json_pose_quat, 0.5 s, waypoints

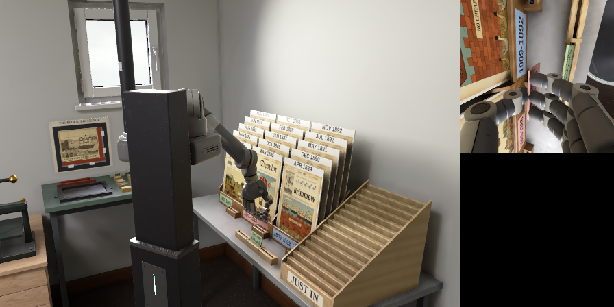R 412 -113 135, 21 -13 -97, -83 50 -25, 0, tips 0 -23 175, 30 -3 169, 0 -3 168, -30 -3 169. Base. Camera -1078 -909 820, 82 52 -23, 53 -85 -3
{"arm": {"position": [0.412, -0.113, 0.135], "rotation": [0.060, -0.487, 0.865, -0.108], "gripper": 0.000, "thumb": [0.000, -0.023, 0.175], "index": [0.030, -0.003, 0.169], "middle": [0.000, -0.003, 0.168], "ring": [-0.030, -0.003, 0.169]}, "base": [0.000, 0.000, 0.000]}

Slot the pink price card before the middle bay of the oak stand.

{"arm": {"position": [0.477, -0.060, 0.099], "rotation": [0.075, -0.484, 0.861, -0.135], "thumb": [0.000, 0.005, 0.162], "index": [0.030, -0.017, 0.159], "middle": [0.000, -0.017, 0.159], "ring": [-0.030, -0.017, 0.159]}}
